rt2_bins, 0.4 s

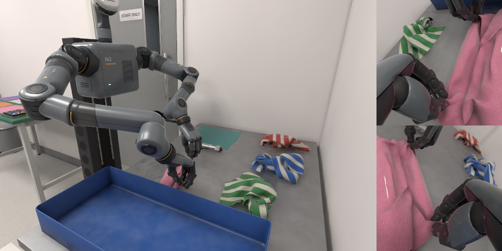R 604 -234 847, 1 2 -100, 39 92 2, 0, tips 18 45 120, 24 58 124, 6 56 123, -13 52 121. L 534 -38 847, 1 -1 -100, -93 37 -1, 0, tips 16 -45 121, 24 -57 124, 6 -57 124, -13 -52 121. Base. Camera 920 -754 1260, -45 83 -32, 88 48 0

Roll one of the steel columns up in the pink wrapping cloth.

0 111 121 143 128 128 128 253 128 128 128 128 128 128 128 128 128 128 128 128 110 121 144 128 128 128 255 128 128 128 128 128 128 128 128 128 128 128 128 128 128 128
